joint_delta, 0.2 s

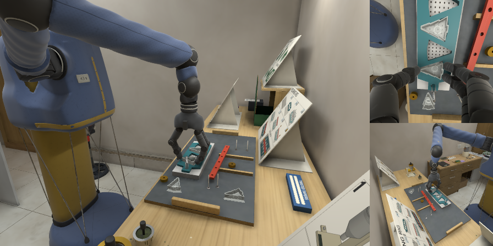R joints 110 37 -118 103 -72 12 154, 771 -221 63, -1 0 -100, 100 0 -1, 52, tips 0 -37 177, 15 37 178, -15 38 178. Torso joints 599. Base. Camera 994 -902 428, -31 90 -31, 95 32 -2

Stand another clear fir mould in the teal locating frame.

R500500500501500499501485t500506499i500495499m500495499
